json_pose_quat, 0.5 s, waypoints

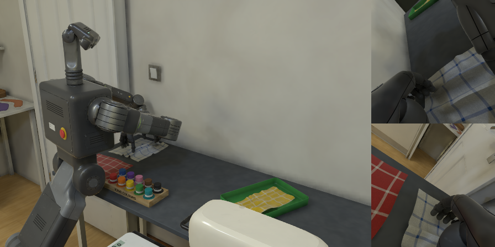R 364 219 35, 0 0 -100, -4 100 0, 66, tips 15 6 125, 21 88 126, 4 88 125, -13 86 122, -27 86 110. L 527 238 35, 1 -1 -100, -20 98 -1, 67, tips 15 -7 124, 21 -88 125, 4 -88 125, -13 -88 122, -27 -88 110. Base. Camera -624 -1284 831, 64 68 -35, 73 -68 0
{"right": {"position": [0.364, 0.219, 0.035], "rotation": [0.002, 0.022, -1.000, 0.000], "gripper": 0.066, "thumb": [0.015, 0.006, 0.125], "index": [0.021, 0.088, 0.126], "middle": [0.004, 0.088, 0.125], "ring": [-0.013, 0.086, 0.122], "little": [-0.027, 0.086, 0.110]}, "left": {"position": [0.527, 0.238, 0.035], "rotation": [0.003, -0.100, 0.995, -0.003], "gripper": 0.067, "thumb": [0.015, -0.007, 0.124], "index": [0.021, -0.088, 0.125], "middle": [0.004, -0.088, 0.125], "ring": [-0.013, -0.088, 0.122], "little": [-0.027, -0.088, 0.110]}, "base": [0.000, 0.000, 0.000]}

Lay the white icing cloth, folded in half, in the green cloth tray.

{"right": {"position": [0.365, 0.212, 0.035], "gripper": 0.050, "thumb": [0.015, 0.014, 0.125], "index": [0.021, 0.079, 0.126], "middle": [0.004, 0.079, 0.125], "ring": [-0.012, 0.078, 0.122], "little": [-0.027, 0.081, 0.109]}, "left": {"position": [0.531, 0.237, 0.036], "rotation": [0.006, -0.114, 0.993, -0.002], "gripper": 0.050, "thumb": [0.015, -0.015, 0.124], "index": [0.021, -0.079, 0.125], "middle": [0.004, -0.080, 0.125], "ring": [-0.013, -0.079, 0.122], "little": [-0.027, -0.084, 0.109]}}
